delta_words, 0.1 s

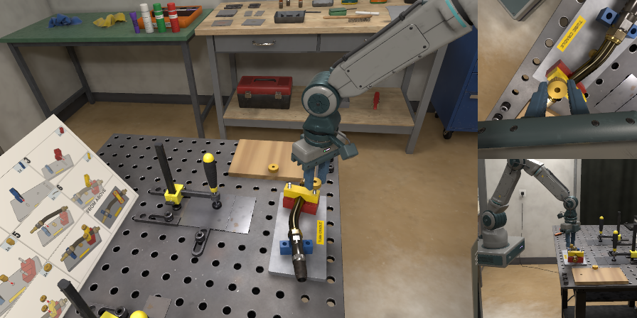R 137 517 551, -1 100 1, -86 0 -50, 27. Base. Camera 626, -5 62 78, 100 8 0

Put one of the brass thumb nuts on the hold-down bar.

R right 1 down 4 near 1 tipaway 0 close 26 B500500500
